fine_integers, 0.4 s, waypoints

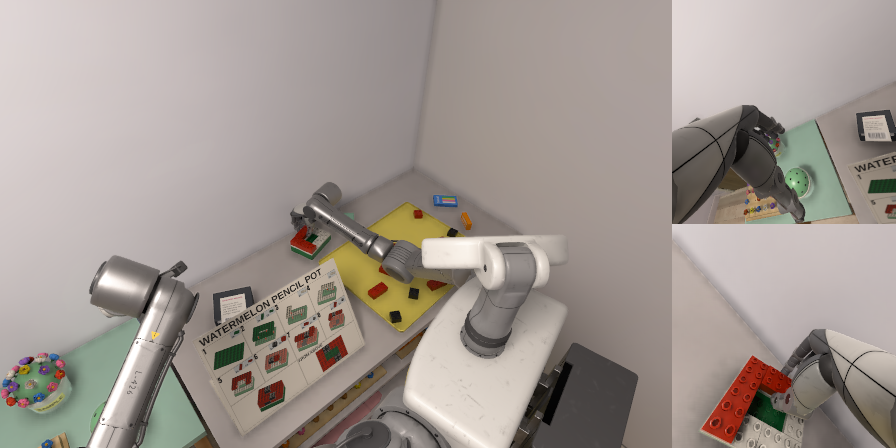R 802 -369 854, -1 0 -100, 100 9 -1, 15, tips 15 28 134, 17 70 135, 7 48 68, -12 47 60. L 606 297 1238, 0 0 -100, -100 0 0, 104, tips 9 10 133, 25 -112 135, 6 -113 135, -11 -113 131. Base. Camera 17 417 1913, 46 -57 -68, -79 -62 -1
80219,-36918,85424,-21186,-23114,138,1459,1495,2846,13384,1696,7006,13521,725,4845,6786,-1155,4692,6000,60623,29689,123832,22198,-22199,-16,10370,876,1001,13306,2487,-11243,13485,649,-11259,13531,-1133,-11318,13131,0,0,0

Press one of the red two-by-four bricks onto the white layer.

80154,-36975,84400,-21180,-23099,156,86,1797,5854,12281,2112,4104,12321,725,4824,6762,-1158,4698,6002,60680,29696,123793,22205,-22206,-12,10370,876,1001,13306,2487,-11243,13485,649,-11259,13531,-1133,-11318,13131,-5,-7,-6
